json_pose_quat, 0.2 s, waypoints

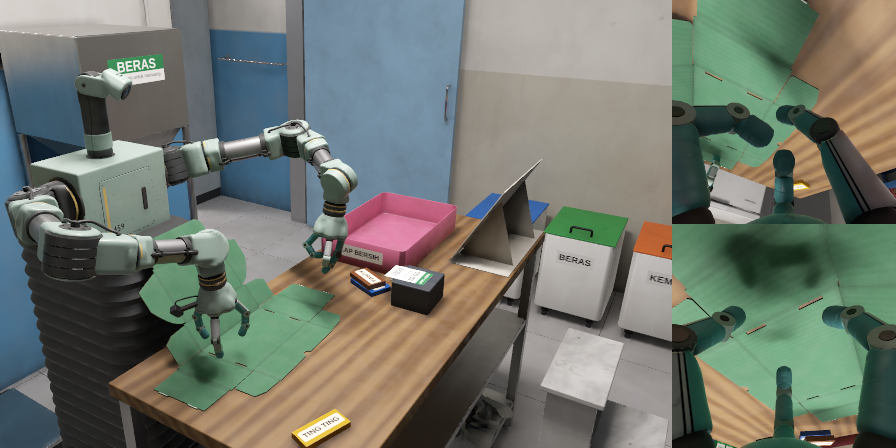R 457 -89 913, 0 9 -100, -53 85 8, 79, tips 0 -48 147, 41 24 147, -41 24 147. L 540 239 970, -7 -19 -98, 54 82 -20, 9, tips 0 0 147, 16 -10 109, -16 -9 108. Base. Camera 1233 -961 1664, -45 81 -38, 88 48 1
{"right": {"position": [0.457, -0.089, 0.913], "rotation": [0.013, -0.274, 0.960, 0.046], "gripper": 0.079, "thumb": [0.000, -0.048, 0.147], "index": [0.041, 0.024, 0.147], "middle": [-0.041, 0.024, 0.147]}, "left": {"position": [0.540, 0.239, 0.970], "rotation": [0.006, -0.281, -0.954, 0.104], "gripper": 0.009, "thumb": [0.000, 0.000, 0.147], "index": [0.016, -0.010, 0.109], "middle": [-0.016, -0.009, 0.108]}, "base": [0.000, 0.000, 0.000]}

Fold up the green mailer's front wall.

{"right": {"position": [0.445, -0.051, 0.892], "rotation": [0.006, -0.262, 0.965, 0.020], "gripper": 0.080, "index": [0.042, 0.024, 0.147], "middle": [-0.042, 0.024, 0.147]}, "left": {"position": [0.564, 0.205, 0.956], "rotation": [0.014, -0.366, -0.928, 0.064], "middle": [-0.016, -0.010, 0.108]}}
